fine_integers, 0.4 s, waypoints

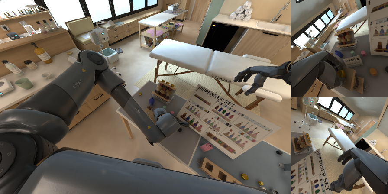R 524 -392 1248, 0 0 -100, 100 8 0, 68, tips 17 4 124, 27 89 125, 6 89 125, -16 89 121. L 385 -36 1025, 0 -1 -100, -95 -30 1, 23, tips 16 -26 124, 25 -65 125, 6 -66 125, -13 -40 67. Base. Camera 123 13 1583, 60 10 -79, 17 -99 0
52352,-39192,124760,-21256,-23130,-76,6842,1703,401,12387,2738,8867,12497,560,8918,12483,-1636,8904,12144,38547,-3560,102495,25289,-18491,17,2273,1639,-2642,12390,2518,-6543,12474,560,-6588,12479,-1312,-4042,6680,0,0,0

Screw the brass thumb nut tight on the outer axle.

52453,-39154,124749,-21241,-23082,-137,6820,1700,410,12388,2782,8931,12490,560,8945,12481,-1620,8923,12144,38547,-3560,102495,24988,-18980,59,418,2075,-6178,10856,2432,-4974,11833,560,-5078,11687,-1314,-4045,6300,0,2,0
